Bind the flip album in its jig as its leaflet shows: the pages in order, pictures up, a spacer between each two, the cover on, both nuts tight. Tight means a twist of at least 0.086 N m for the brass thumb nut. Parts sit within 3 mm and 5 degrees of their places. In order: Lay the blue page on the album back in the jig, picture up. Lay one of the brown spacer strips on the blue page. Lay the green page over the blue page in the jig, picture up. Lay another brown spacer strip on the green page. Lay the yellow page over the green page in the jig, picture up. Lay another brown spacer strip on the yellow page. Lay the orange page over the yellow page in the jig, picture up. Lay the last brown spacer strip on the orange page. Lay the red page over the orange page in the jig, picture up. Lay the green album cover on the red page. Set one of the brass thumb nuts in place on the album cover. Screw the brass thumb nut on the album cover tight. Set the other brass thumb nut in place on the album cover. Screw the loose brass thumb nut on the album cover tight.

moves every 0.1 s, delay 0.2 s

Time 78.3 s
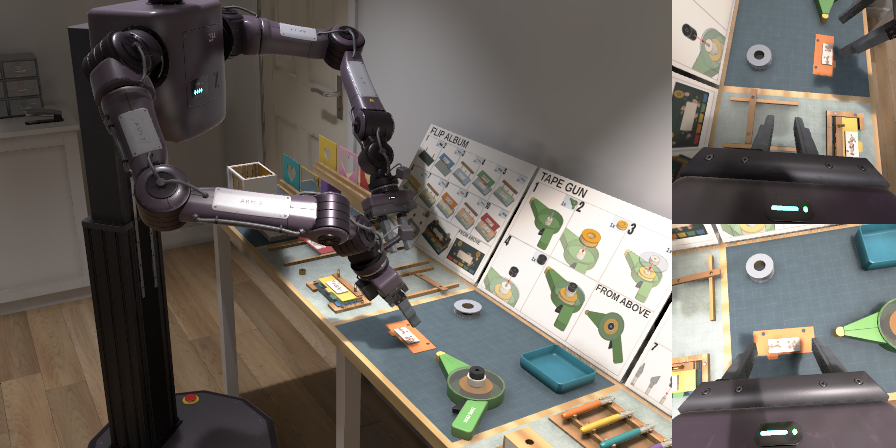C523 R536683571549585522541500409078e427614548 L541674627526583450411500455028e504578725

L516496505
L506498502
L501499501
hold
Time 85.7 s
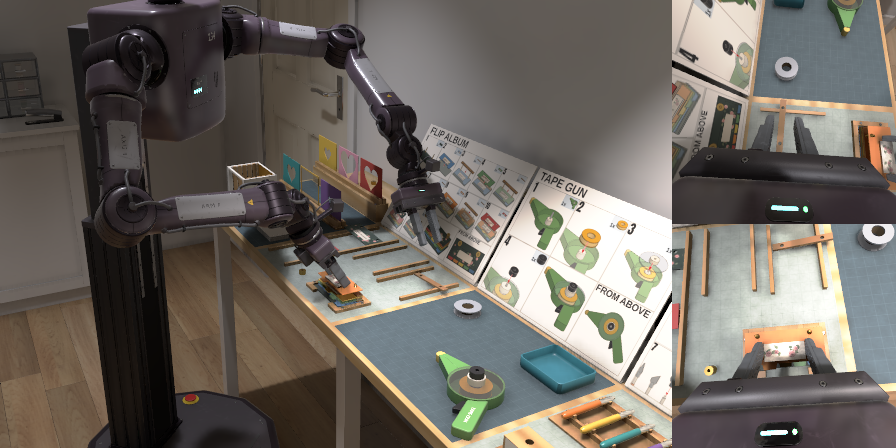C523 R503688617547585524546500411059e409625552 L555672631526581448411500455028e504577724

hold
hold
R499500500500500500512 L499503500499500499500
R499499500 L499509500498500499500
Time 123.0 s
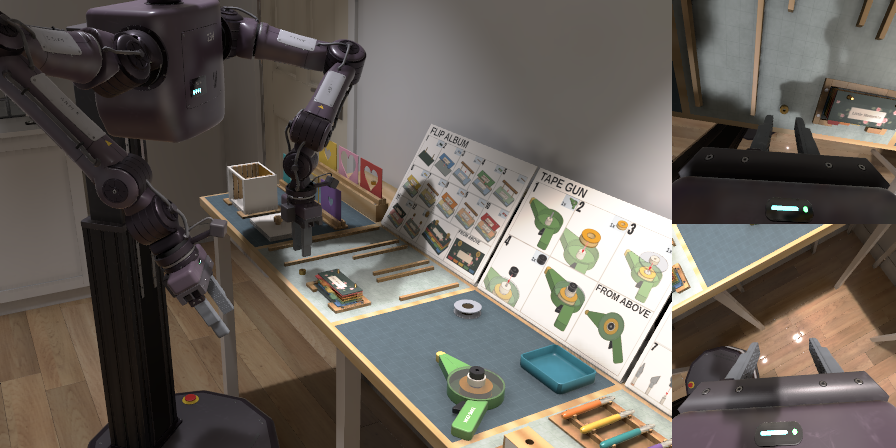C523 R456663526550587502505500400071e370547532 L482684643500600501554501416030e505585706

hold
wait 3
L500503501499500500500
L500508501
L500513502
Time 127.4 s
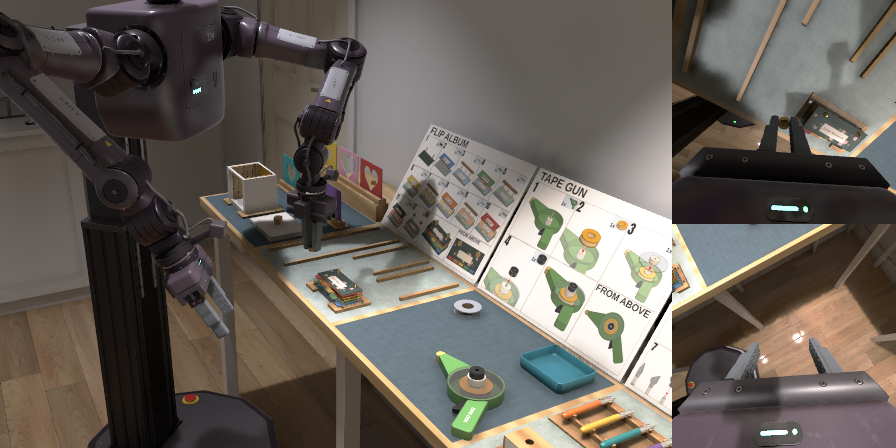C523 R456664526550587502505500400071e370547532 L488679638500600500585500447015e505583705

L513500491500456499500e500499491
L514499491500456499500e499501491
L513500492499457500500e500497491
L513500492499457500500
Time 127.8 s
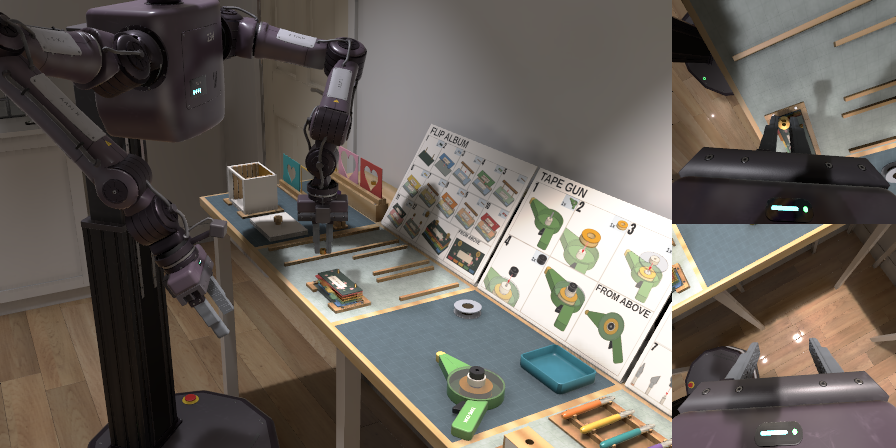C523 R456663526550587502505500400071e370547532 L495679634500600500599500511015e505583701

L513499491500458500500
L511502493500463500500
L509505495500471499500
L505508497500482499500
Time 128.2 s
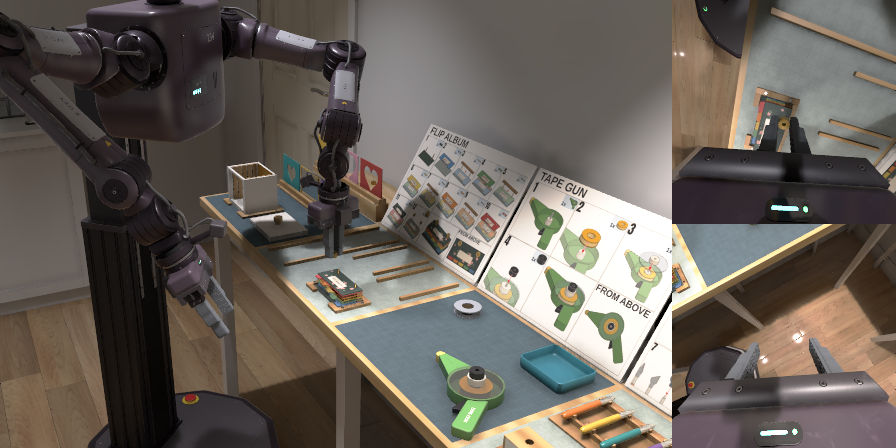C523 R456663526550587502505500400071e370547532 L501679629500600500571500570015e505584698

L502508499500491500500
L501506501500496500500
L500503501
hold
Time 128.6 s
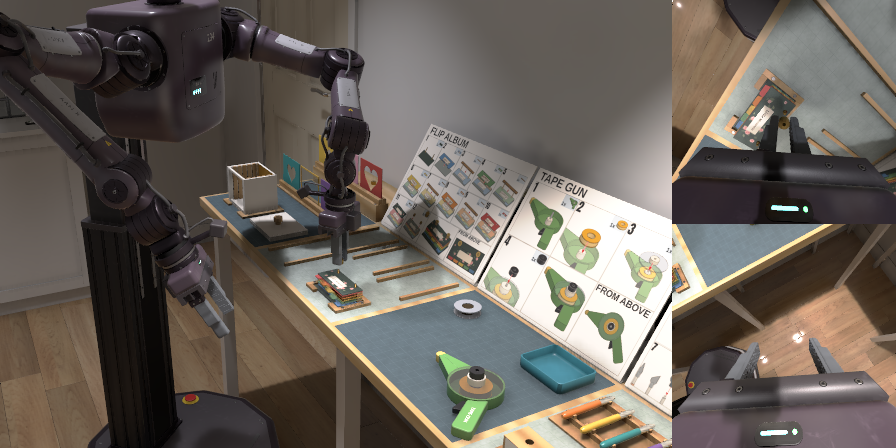C523 R456663526550587502505500400071e370547532 L504682627500600501547499588015e504588696

hold
hold
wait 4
L498500502499500500500
L497501503
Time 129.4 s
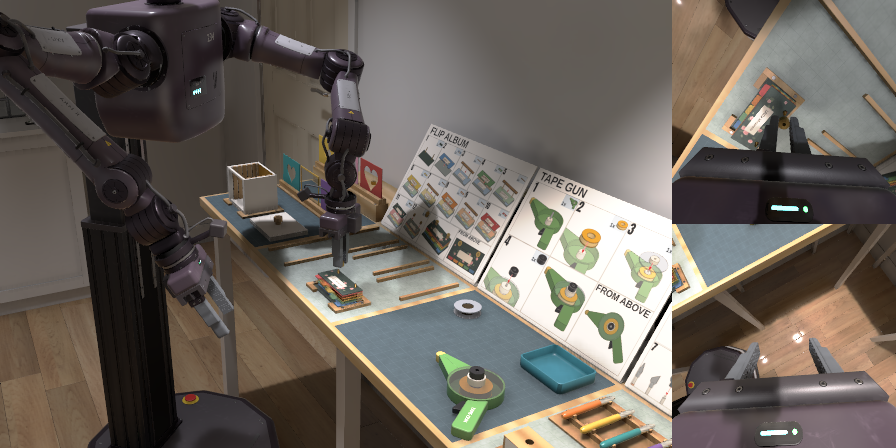C523 R456663526550587502505500400071e370547532 L504683627500600501546499589015e503588696

L497502503
L497504503
L498505502
L499505502
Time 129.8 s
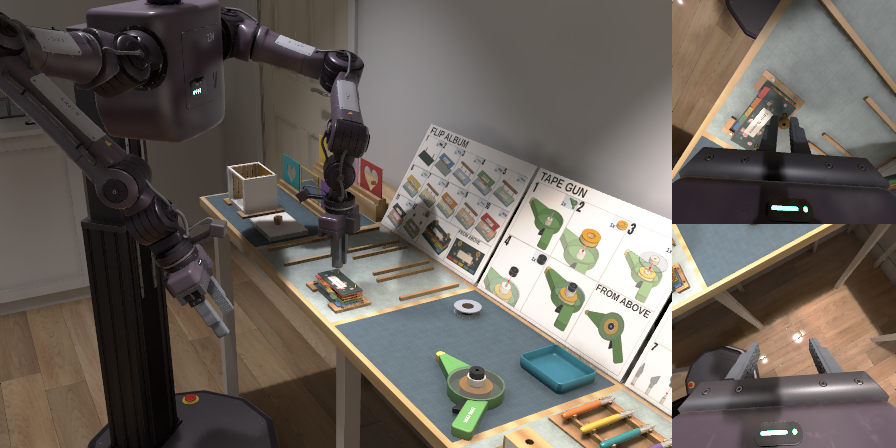C523 R456663526550587502505500400071e370547532 L503684628500600500546500589015e503589697

L499504501
L499504501
L499503501
hold
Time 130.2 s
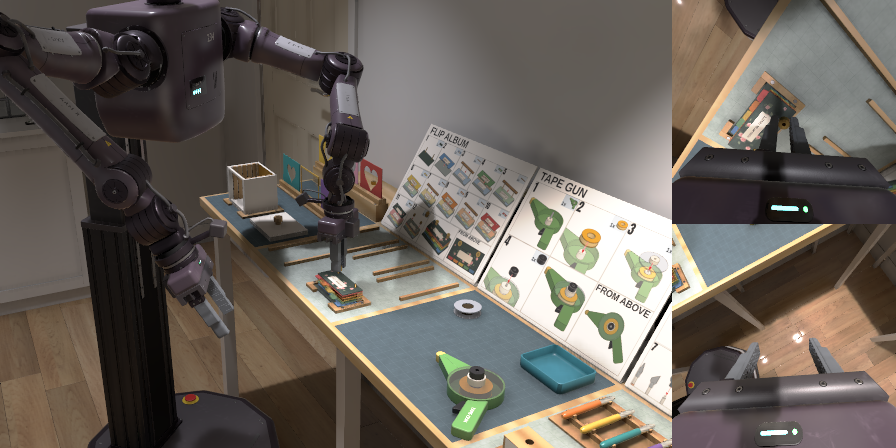C523 R456663526550587502505500400071e370547532 L503687628500600500546500589015e503590697

L500500501
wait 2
L500500501500523500500e502491495
L500500501500546500500
L500500501500554500500
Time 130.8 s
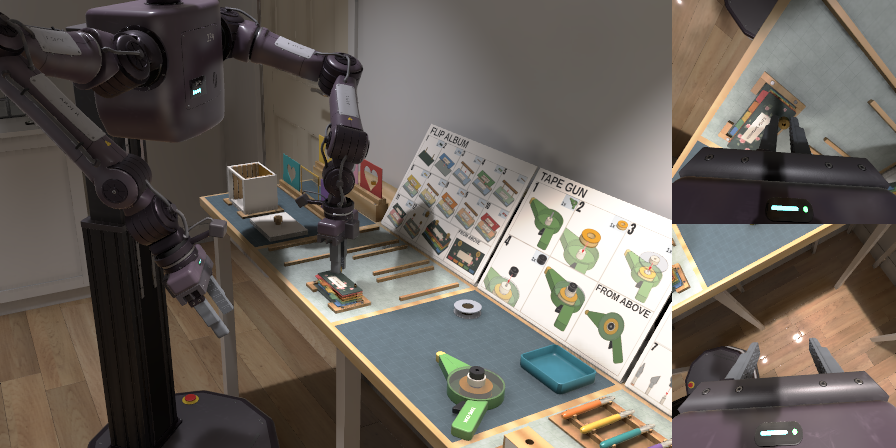C523 R456663526550587502505500400071e370547532 L503687628500600500546500589015e503591697

L499500501500555500500e502485491
L499500501500555500500
L499500501500555500500e502481490
L499500501500555500500
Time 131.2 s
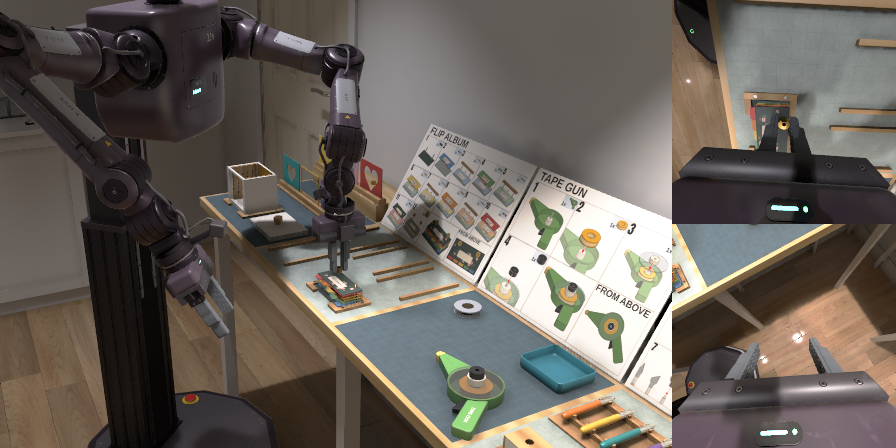C523 R456663526550587502505500400071e370547532 L503687628500600500595500532015e504584694

L499500501500554500500
L499500501500554500500e499484488
L499500501500555500500
L499500501500555500500
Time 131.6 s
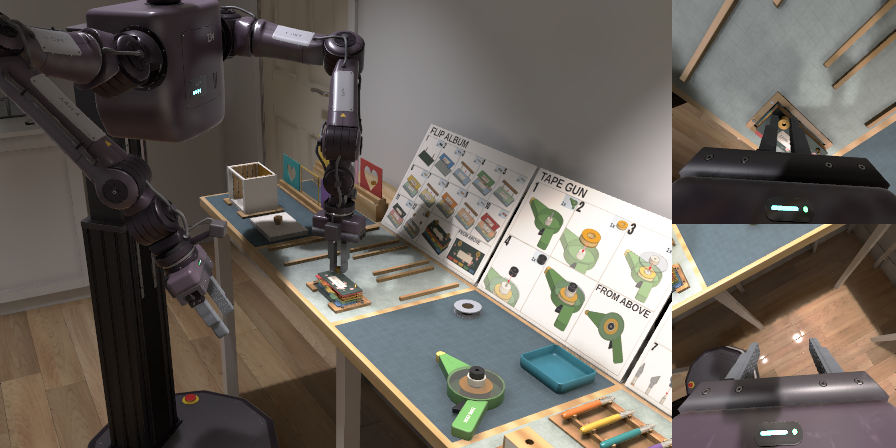C523 R456663526550587502505500400071e370547532 L503687628500600500587500452015e505577690

L499500502500554500500
Re500502499 L499500502500554500500e498490490
Re499502499 L500500501500555500500e499497495
Re500502499 L500500501500555500500e499501498
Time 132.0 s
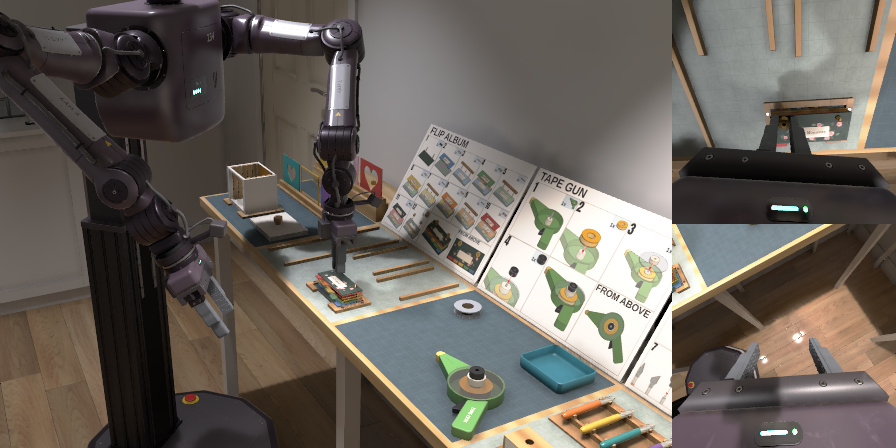C523 R456663526550587502505500400071e370547532 L503687628500600501522501403015e504569685

Re500502499 L500500501500555500500e500503500
Re500502499 L500500501500555500500e500502500
L500500501499554500500e500500498
L499500501499554500500e500500499
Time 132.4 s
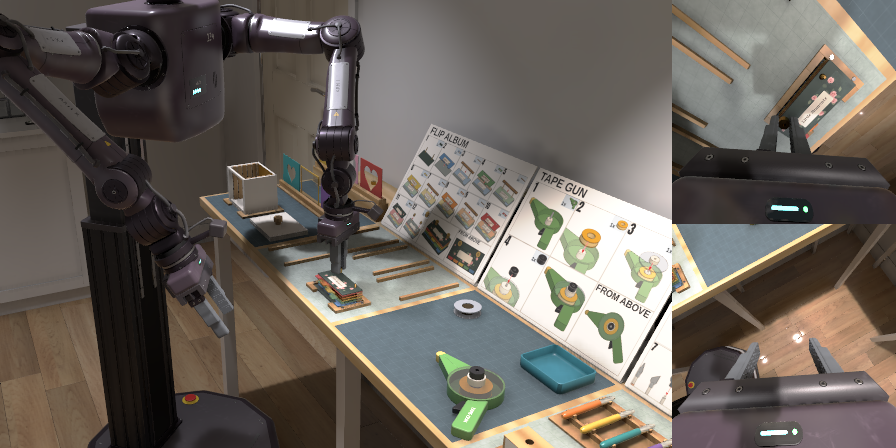C523 R456663526550587502505500400071e369548532 L503687628500600501442501419015e504569684

Re500503499 L499500501500555500500e500502499
L499499501500555500500e500501498
Re500503499 L499500501500554500500e499499498
L499499501500555500500e500501498
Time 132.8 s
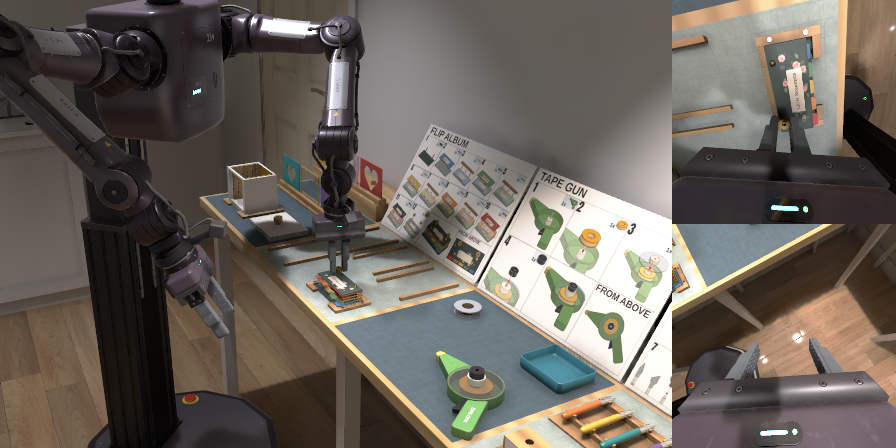C523 R456663526550587503505500400071e369548532 L503688628500600500401500489015e504568684

Re499503499 L499500501500555500500e500501500
Re504500498 L499499501500554500500e499497497
L499499501500551500508
L500500501500532500500
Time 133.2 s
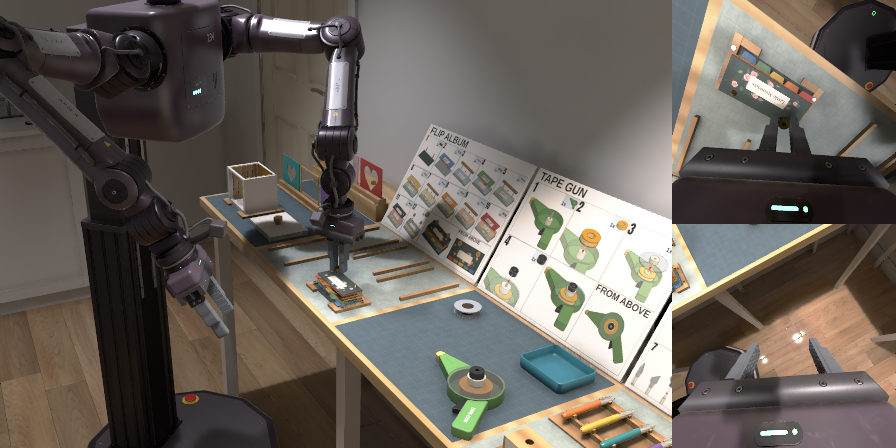C523 R456663526550587503505500400071e368548532 L503688628501600500425500566015e504568684

hold
L500499501500501500500
hold
hold
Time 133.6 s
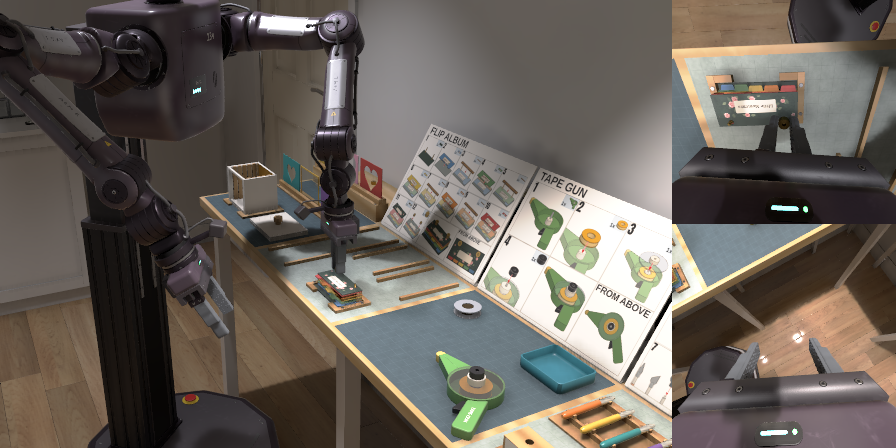C523 R456663526550587502505500400071e369547532 L503688628501600500465500594023e503565682

L499500501499496500500
L499500501499476500500
L499499502500454500500
L500499502500444500500
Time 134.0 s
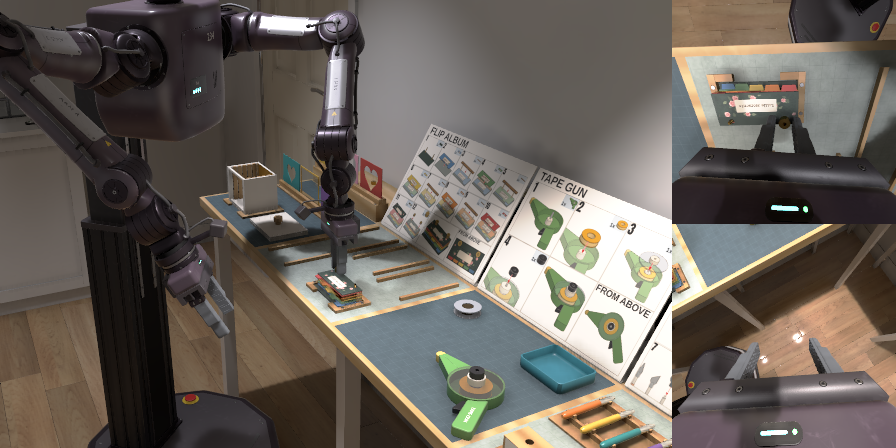C523 R456663526550587502505500400071e369547532 L503688628500600500463501593023e503565682

L499500501500443500500
L499500501500443500500
L500499501500442500500
L499499501500442500500
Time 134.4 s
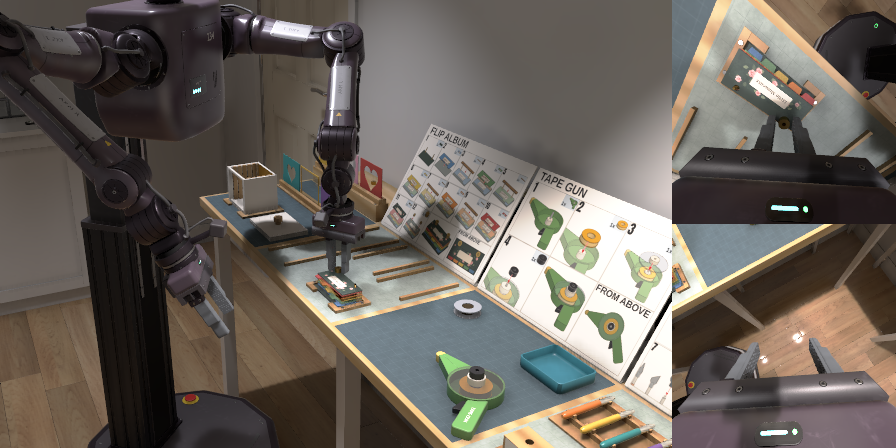C523 R456663526550587502505500400071e369547532 L503688628500600500413500550023e505573688

L499499502500443500500
L500500502500443500500
L500500501500443500500
L499499501500443499500e497514503
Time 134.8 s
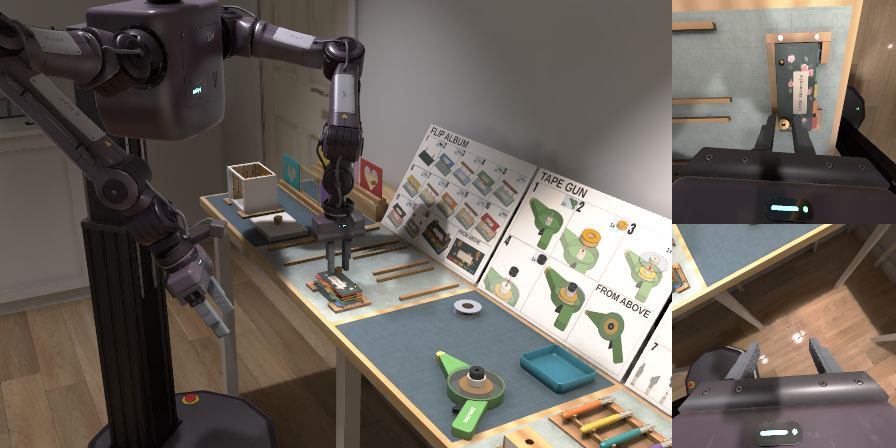C523 R456663526550587502505500400071e369547532 L503687628500600500411500454023e505582693

L499499501500443499500
L499500501500443500500
L499500501500443500500
L499499501500443500500e497509501
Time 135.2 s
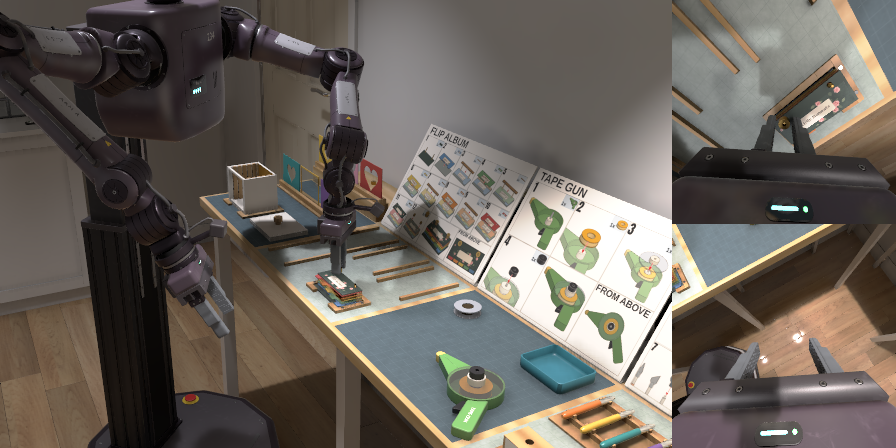C523 R456663526550587502505500400071e369547532 L503687628500600500478500402023e503588696

L499499501500442500500e499503499
L500499501500442500500e500499498
L499500501500443500500e499502499
L500500501500443500500e500500499
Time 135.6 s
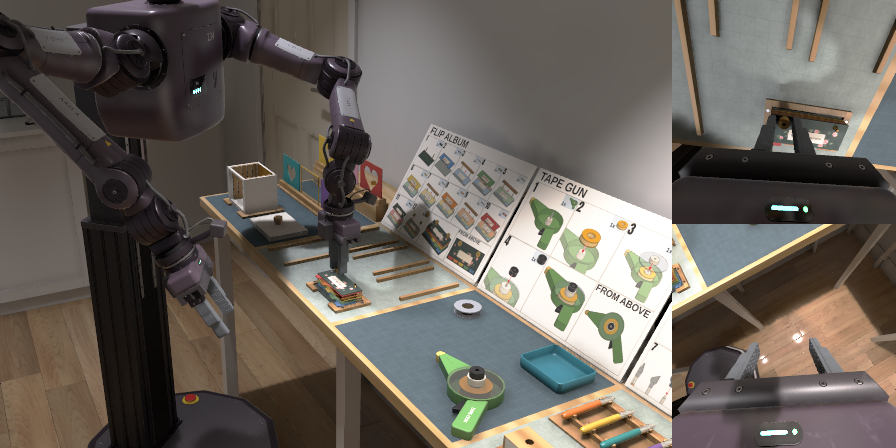C523 R456663526550587502505500400071e369547532 L503687628500600500562500421023e502593697

L499500502500443500500
L500498501500443500500e499502499
L499499501500442500500e500499498
L499499501500442500500e500499498
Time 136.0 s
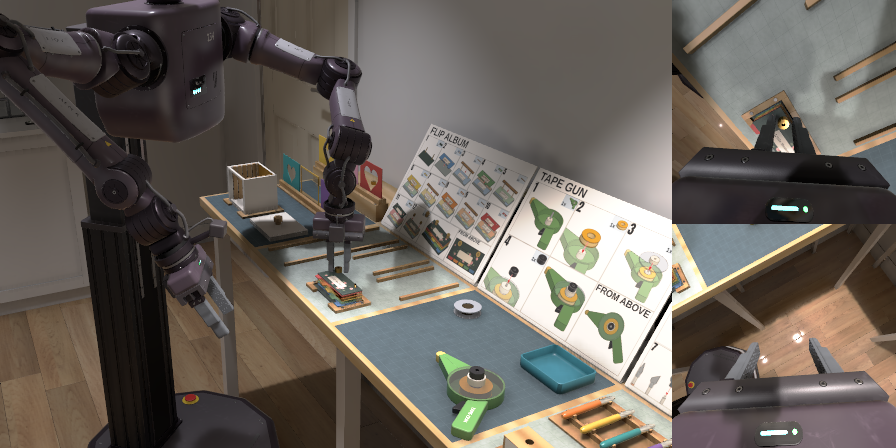C523 R456663526550587502505500400071e369548532 L503688628500600500600500497023e502594698

L499500501500443500500
L500499501500443500500e496511501
L499500502500446500489
L499499501500467500500
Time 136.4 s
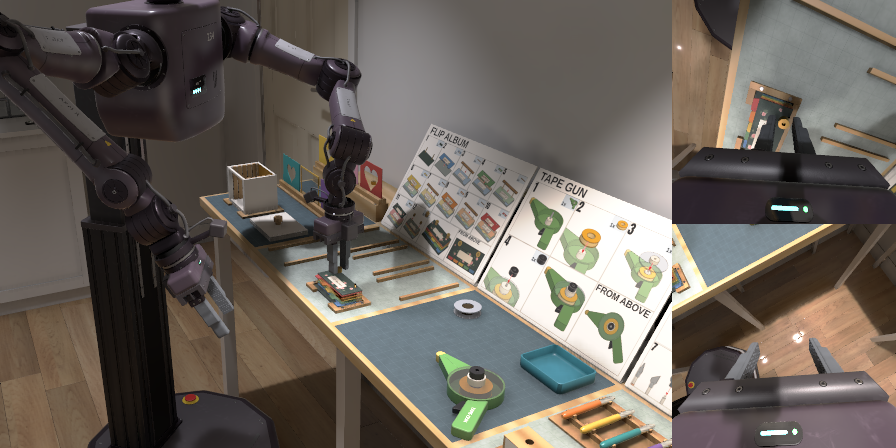C523 R456663526550587502505500400071e369547532 L503687628500600500566500575023e501595698

L499499501500489500500
hold
L499500501
hold
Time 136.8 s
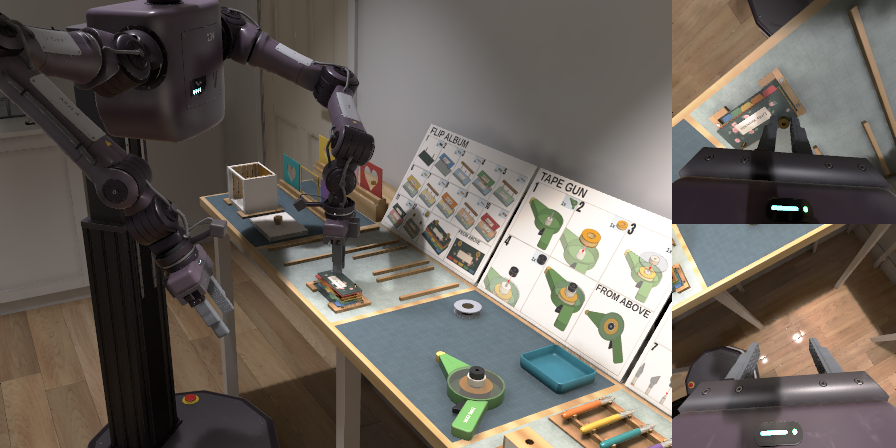C523 R456663526550587502505500400071e369547532 L503687628500600500520500598015e500598699

hold
L499500501500524500500
L499500501499548500500e505487495
L499500501499556500500
L499500501500557500500
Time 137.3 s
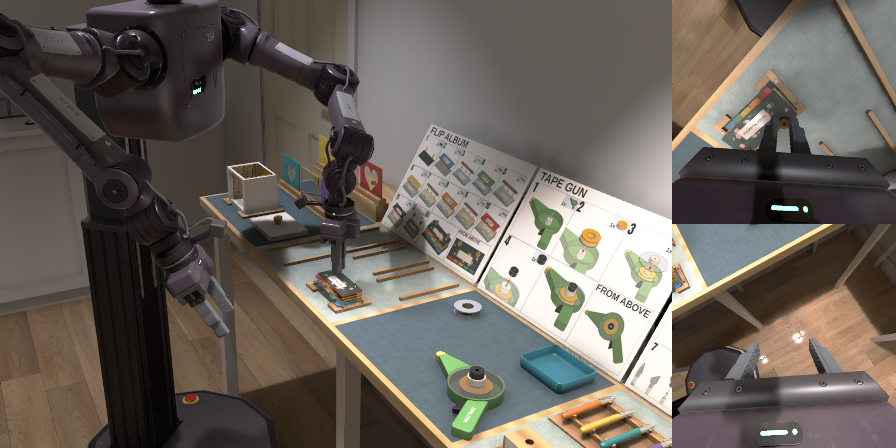C523 R456663526550587502505500400071e369548532 L503687628500600500544500590015e500598699

L499500501500557500500
L499500501500557500500e504484492
L499500501500557500500
L499500501500556499500
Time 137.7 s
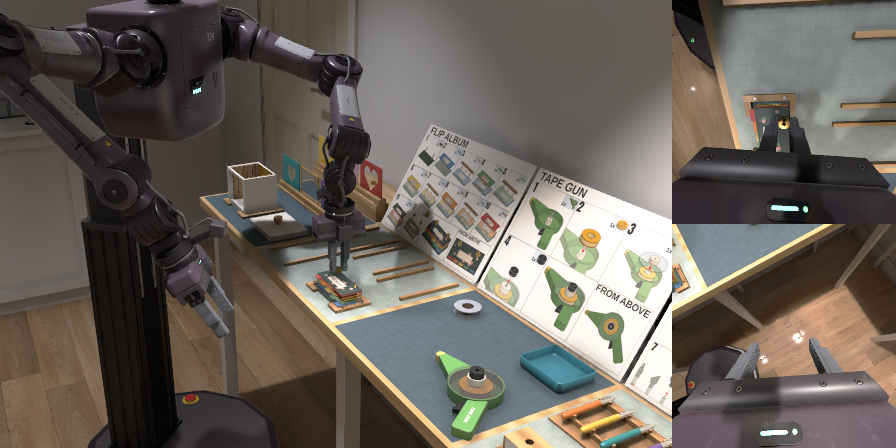C523 R456663526550587502505500400071e369548532 L503687628499600500597501524015e503591697

L499500501500556499500e503483491
L499500501500556500500
L499500502500557500500
L499500502500557500500
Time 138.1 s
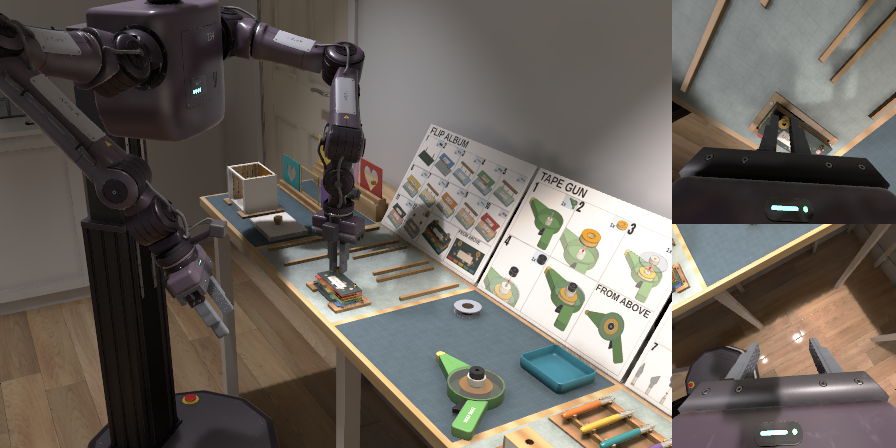C523 R456664526550587502505500400071e369548532 L503688628500600500587500451015e504584694

L499500502500556500500e500482488
L499500502500556500500
L499500502500557500500
L499500502500557500500
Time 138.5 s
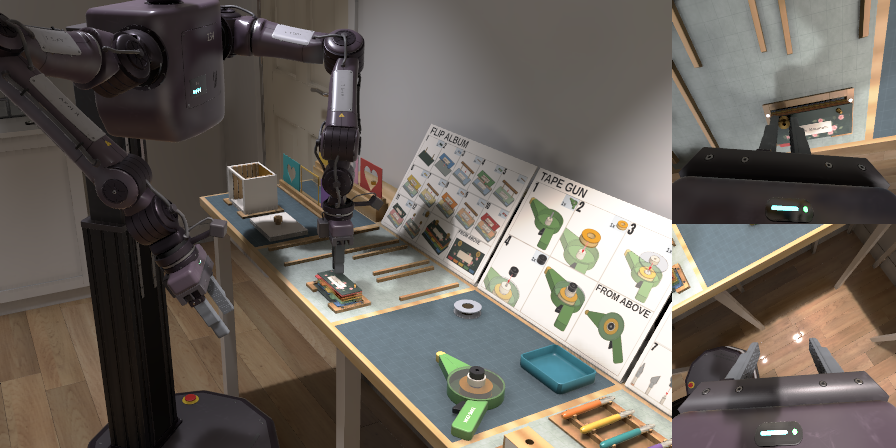C523 R456663526550587502505500400071e369547532 L503688628500600500508500400015e505576690

L500500502500557500500
L500500502500556500500e498492491
L500500502500556500500e499499496
L500500502500556500500e500502498
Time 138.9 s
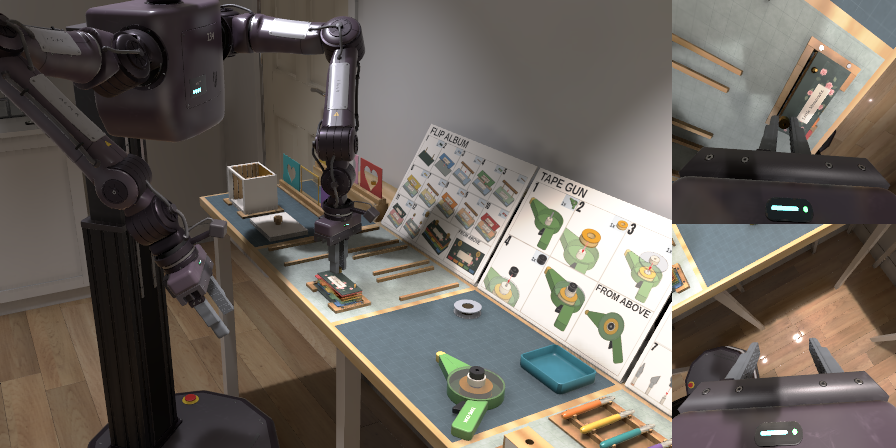C523 R456663526550587502505500400071e369547532 L503688628500600500429500430015e504569685

Re499503500 L500500501500557500500e500502499
Re500503499 L500500501500557500500e500503500
Re501502499 L500500501500557500500e499500498
L500500501500556500500e499499496
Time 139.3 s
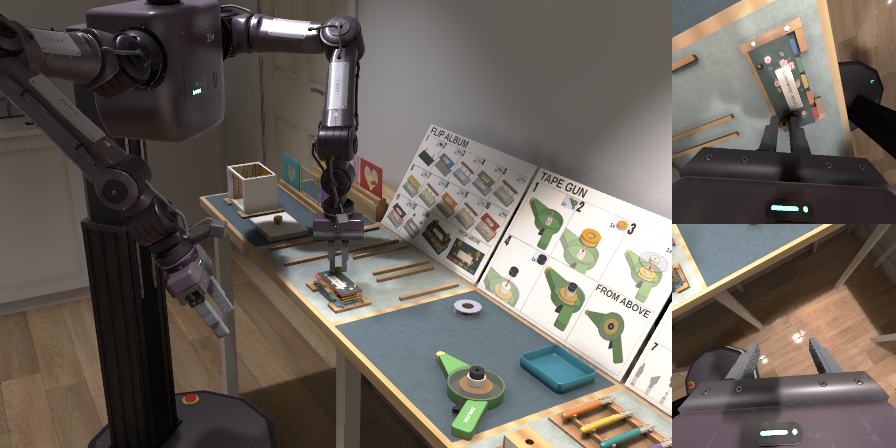C523 R456663526550587502505500400071e369548532 L503688628500600500400500509015e504568684

Re500503499 L500500501500556500500e500501499
L500500501500553500508
L500500501500533500500
hold
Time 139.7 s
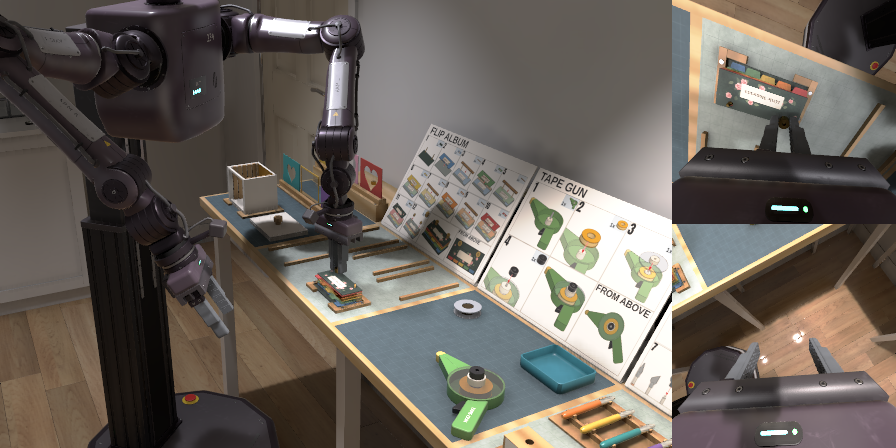C523 R456663526550587502505500400071e369548532 L503688628500600500441500581015e504568684

hold
L499499501500496500500
L499499501500476500500
L499499501499454500500
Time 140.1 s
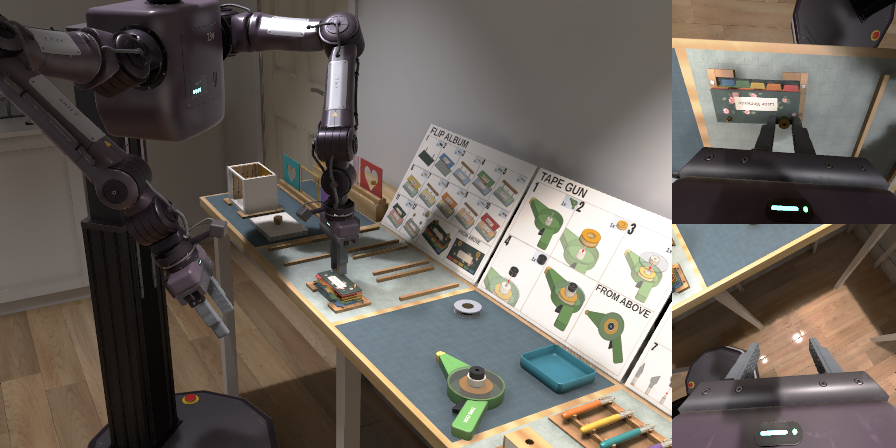C523 R456663526550587502505500400071e369548532 L503688628500600500457500590023e503566683

L499499502499444500500
L500499502500443500500
L500500501500443500500
L499500500500442500500
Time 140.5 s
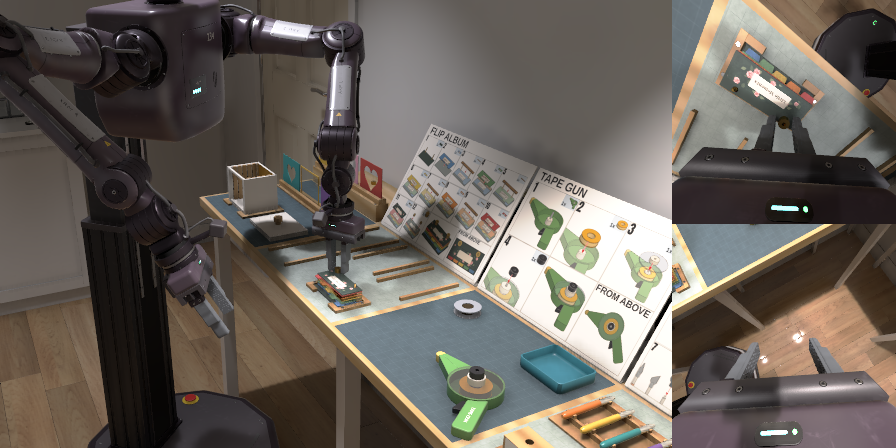C523 R456663526550587502505500400071e369548532 L503688628500600500410500543023e505572687

L499499501500442500500
L499499501500443500500
L500500502501443500500
L499500501501443500500
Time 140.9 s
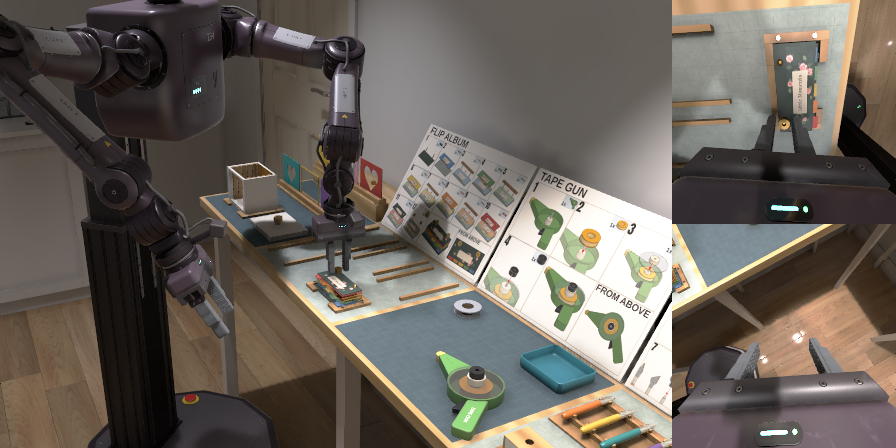C523 R456663526550587502505500400071e369548532 L503688628500600500410500457023e505580692

L499499501500443499500
L499499501500443499500
L499500501500443500500
L499500501500443500500e496512502
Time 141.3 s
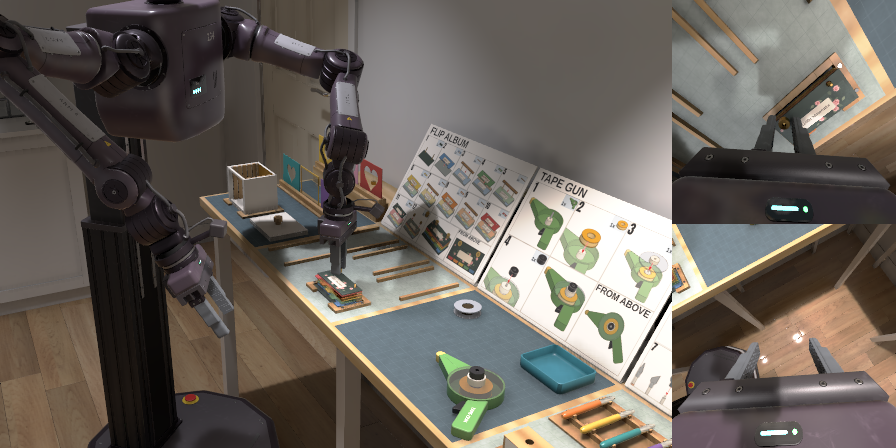C523 R456663526550587502505500400071e369548532 L503688628500600501475501403023e503588695

L499499501500443500500e499503500
L500499501500442500500e500500499
L500499501500442500500e500500499
L499500501500443500500e500500499
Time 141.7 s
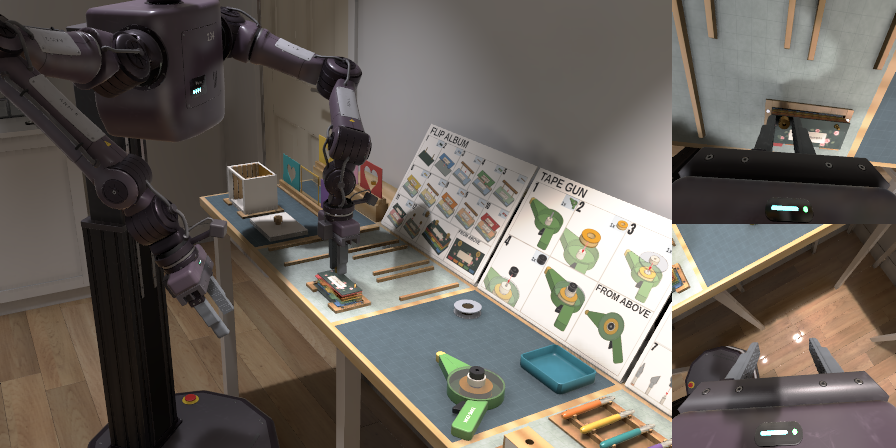C523 R456663526550587502505500400071e369548532 L503688628499600500559501419023e502593697

L499499501500443500500e499502499
L499499502500443500500e499502499
L499500502500442500500e499502499
L499500501500442500500e500500498
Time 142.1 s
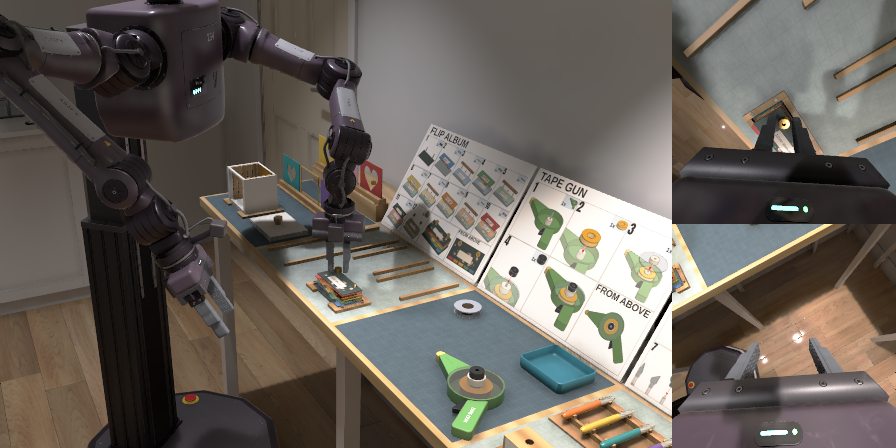C523 R456663526550587502505500400071e369548532 L503688628499600500600501494023e502593698

L499499500500443500500
L499499500500443500500e496510500
L499500502500442500500
L500499502500447500489
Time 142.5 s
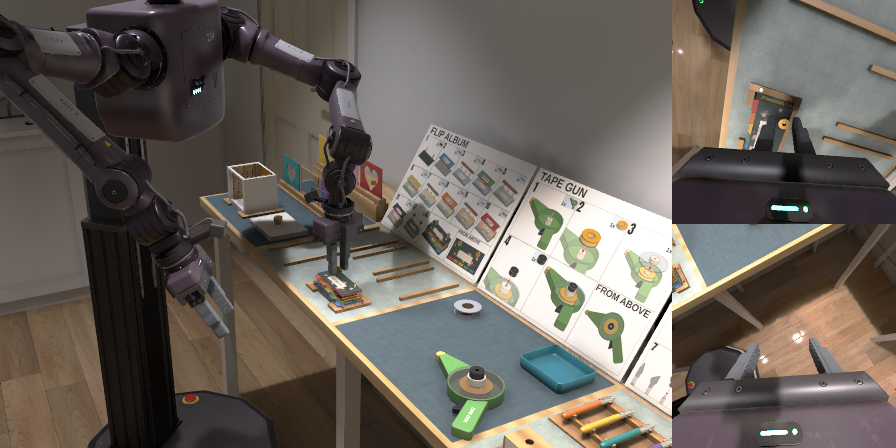C523 R456663526550587502505500400071e369548532 L503688628500600500568501573023e501595698

L500499501500467500500
hold
hold
L499500501500500500500
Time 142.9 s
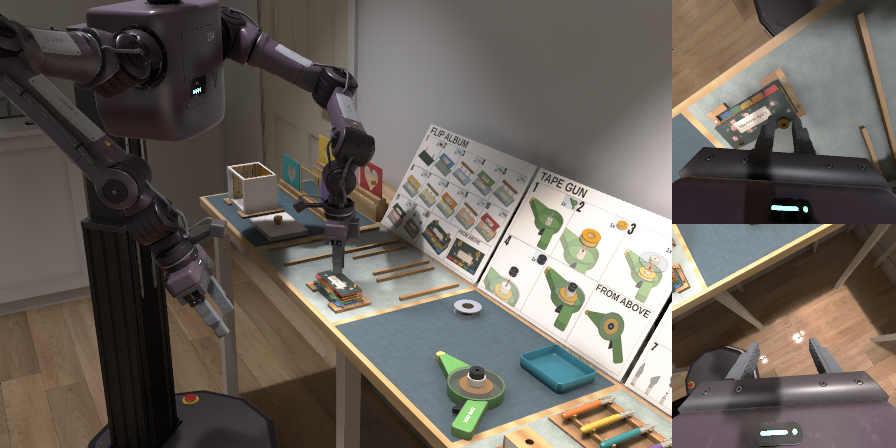C523 R456663526550587502505500400071e369548532 L503688628500600500512500599023e499600699

hold
hold
hold
L499500501500524500500e503492497
L499500501500549500500e507483494
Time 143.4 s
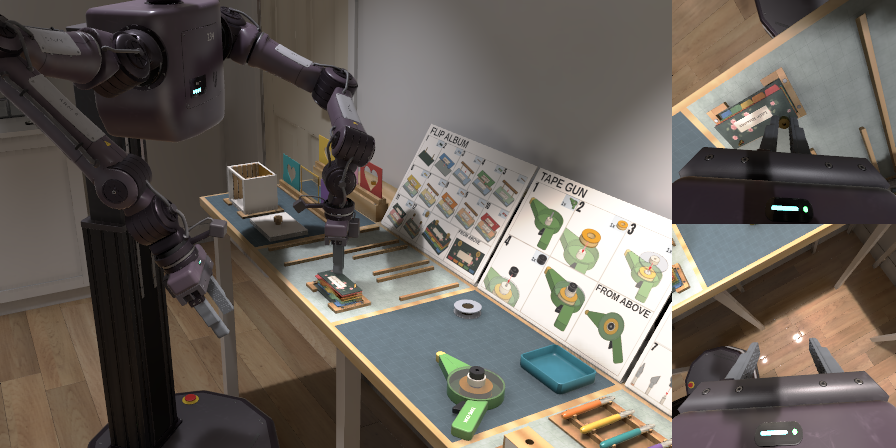C523 R456663526550587502505500400071e369548532 L503688628500600500512500599015e499600699

L499500501500557500500e509476492
L499500501500557500500
L499500501500557500500e505482492
L499500501499557500500
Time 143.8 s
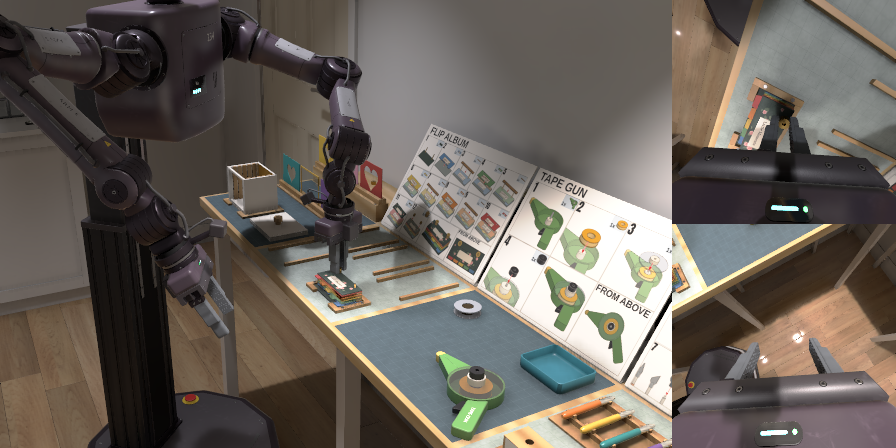C523 R456663526550587502505500400071e369548532 L503688628500600500573500568015e502593697

L499500501500558500500
L499500501500557500500
L499500501500557500500
L499500501500557500500
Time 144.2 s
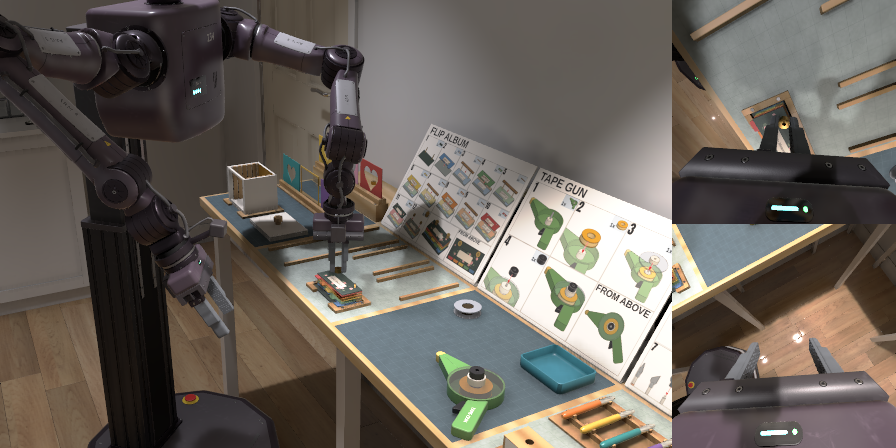C523 R456663526550587502505500400071e369548532 L503688628499600500599501487015e504586695

L499500502499557500500
L499500502499557500500
L499500502500557499500e499481486
L499500502500557499500
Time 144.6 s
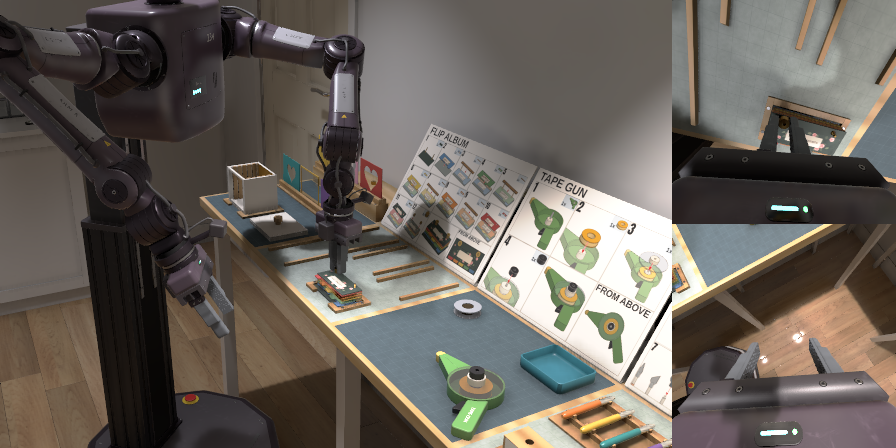C523 R456663526550587502505500400071e369548532 L503688628499600500554500416015e505580692

L499500502500558500500
L499499502500558500500
L499500502500557500500e498490490
L499500502500557500500e499497494
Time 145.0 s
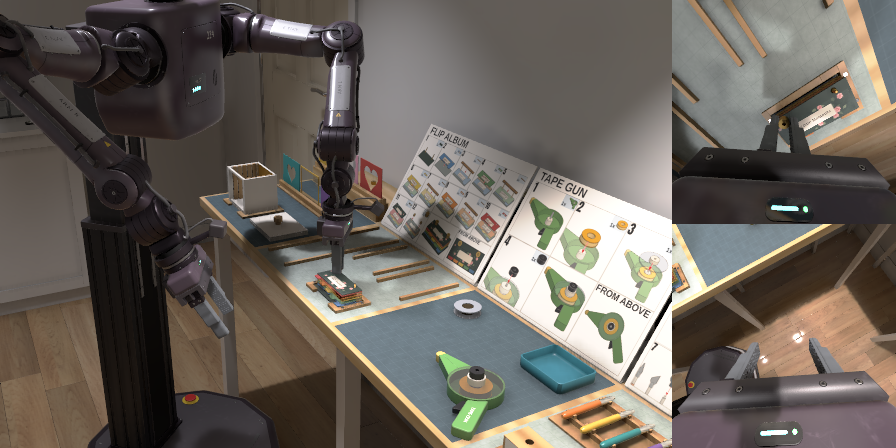C523 R456664526550587503505500400071e369548532 L503688628500600500469500405015e504572686

L499499502500557500500e500500496
Re500502499 L500500501500557500500e499501498
L500500501500557500500e500503498
Re504500498 L499499501500557500500e501503500
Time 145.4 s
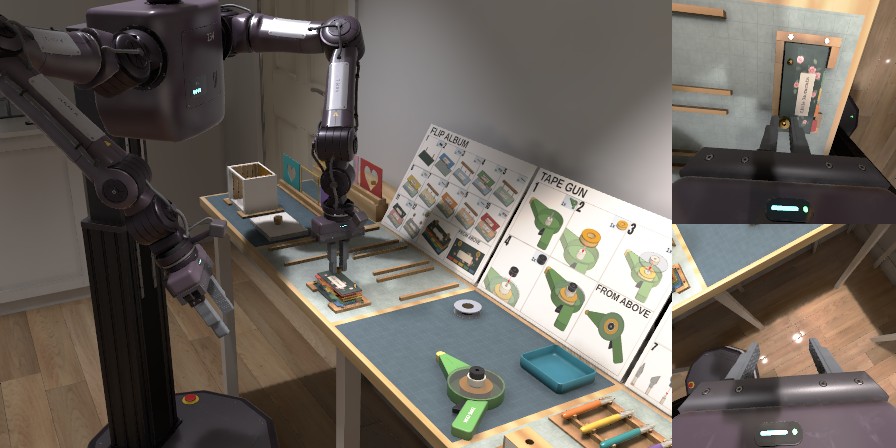C523 R456663526550587502505500400071e369548532 L503688628500600500407500463015e504568684

Re504500498 L499500501500557500500e500503501
L500500501500557500500e499500497
Re501503499 L500499501500557500500e499499498
L500499501500553500508
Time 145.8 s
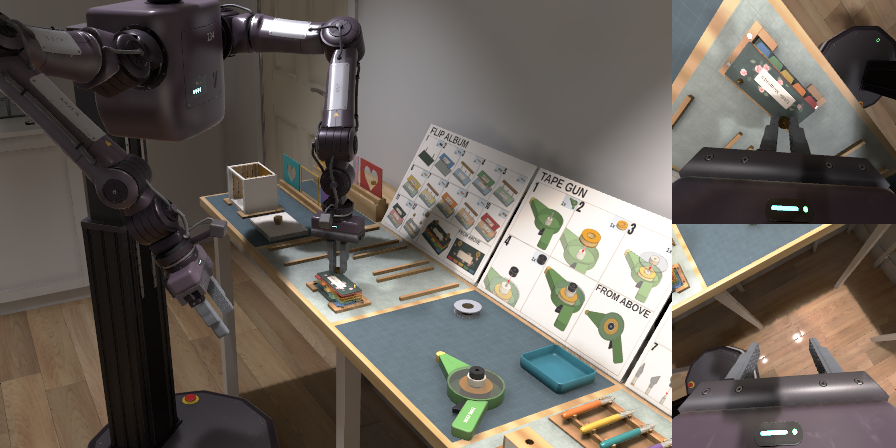C523 R456663526549587502505500400071e369547532 L503688628500600500407500538015e504569685

L500499501500533500500
L499499501500512500500
hold
hold
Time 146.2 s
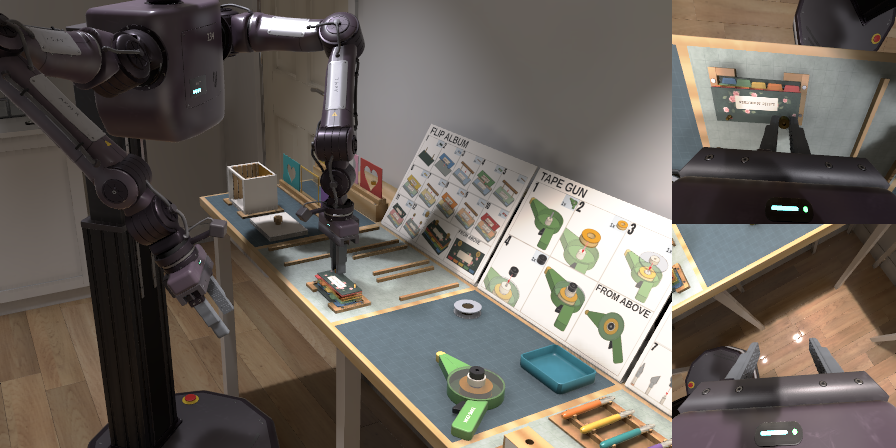C523 R456663526550587502505500400071e369547532 L503688628501600500456500590015e504566683

hold
L500500501500495500500
L500500501500475500500
L500499501500454500500
